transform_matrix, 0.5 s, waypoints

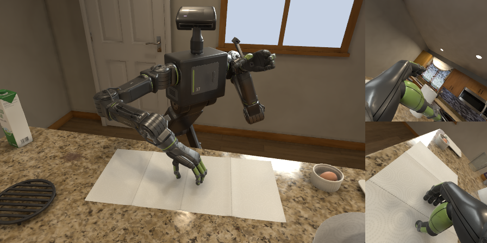R 516 -366 969, 2 -1 -100, 63 77 0, 52, tips 15 13 124, 21 80 125, 4 80 125, -12 81 122, -27 83 109. L 455 -68 1304, 51 -85 9, -76 -50 -42, 96, tips 15 12 123, 21 -106 124, 4 -106 125, -13 -107 122, -28 -104 102. Camera 1075 -725 1551, -75 45 -49, 52 85 -1
right matrix: -0.774 0.633 0.016 0.516 0.633 0.774 -0.008 -0.366 -0.018 0.004 -1.000 0.969; gripper: 0.052; thumb: 0.015 0.013 0.124; index: 0.021 0.080 0.125; middle: 0.004 0.080 0.125; ring: -0.012 0.081 0.122; little: -0.027 0.083 0.109
left matrix: -0.407 -0.757 0.511 0.455 -0.144 -0.499 -0.854 -0.068 0.902 -0.421 0.094 1.304; gripper: 0.096; thumb: 0.015 0.012 0.123; index: 0.021 -0.106 0.124; middle: 0.004 -0.106 0.125; ring: -0.013 -0.107 0.122; little: -0.028 -0.104 0.102

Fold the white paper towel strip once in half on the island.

right matrix: -0.774 0.633 0.013 0.516 0.633 0.774 -0.008 -0.366 -0.016 0.002 -1.000 0.966; gripper: 0.042; thumb: 0.015 0.018 0.124; index: 0.021 0.075 0.125; middle: 0.004 0.076 0.125; ring: -0.012 0.076 0.122; little: -0.027 0.077 0.109
left matrix: -0.406 -0.757 0.512 0.457 -0.144 -0.500 -0.854 -0.068 0.903 -0.420 0.094 1.303
